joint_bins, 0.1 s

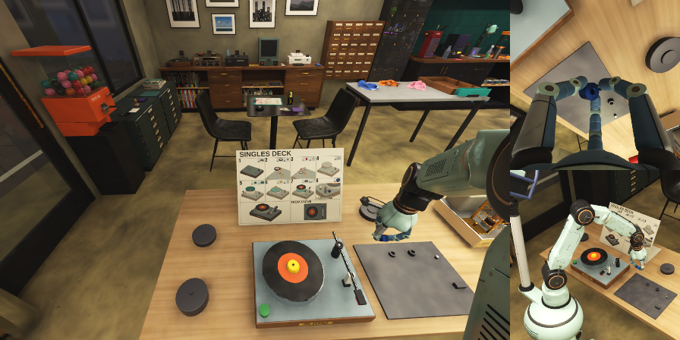R joints 28 20 107 8 40 30, 428 -228 116, 11 -4 -99, 44 -90 8, 24, tips 0 -22 147, 13 8 145, -20 12 147. Torso joints 268. Base. Camera 59 205 681, 79 -5 -61, -6 -100 0

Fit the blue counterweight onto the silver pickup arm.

120 135 115 119 147 141 17 128 128 128 128 128 128 128 128 128 128 128 128 128
